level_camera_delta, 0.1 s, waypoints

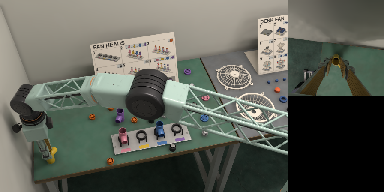R -432 1264 795, 0 100 0, -22 0 98, 34. Base. Camera 2144, -1 75 66, 100 1 0

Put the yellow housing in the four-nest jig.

R502494500501501500493 B500500500
